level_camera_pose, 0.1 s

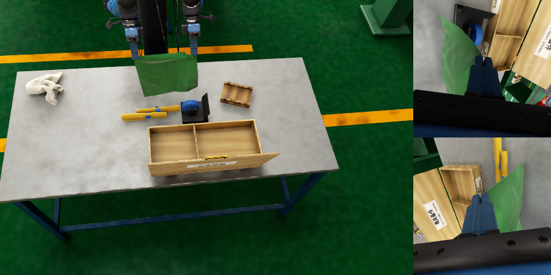R -213 1150 1006, 10 84 -53, -15 54 83, 2. L 33 1152 1049, 10 84 -53, 14 -54 -83, 2. Base. Camera 2312, 7 88 48, 100 -8 0
R447787501510584447485554583002 L508788512510584447514446417002 B500500500

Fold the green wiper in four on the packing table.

R447788500510584447485554583000 L508789511510584446514446417000
